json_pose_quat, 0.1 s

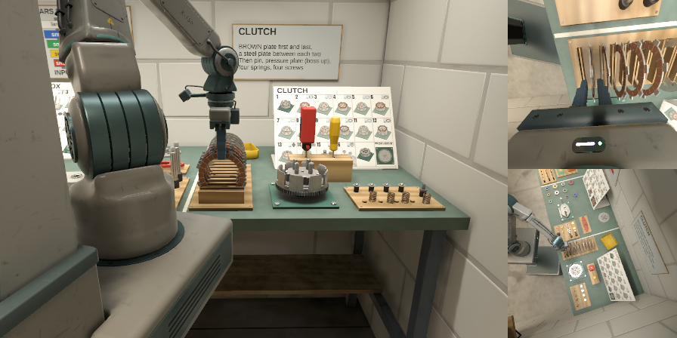R 461 7 914, 0 0 -100, 95 31 1, 18. Base. Camera -351 -319 1155, 91 27 -31, 29 -96 1
{"arm": {"position": [0.461, 0.007, 0.914], "rotation": [0.000, 0.589, 0.808, 0.003], "gripper": 0.018}, "base": [0.000, 0.000, 0.000]}

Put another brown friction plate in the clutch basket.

{"arm": {"position": [0.462, 0.007, 0.914], "rotation": [-0.003, 0.589, 0.808, 0.000], "gripper": 0.000}}
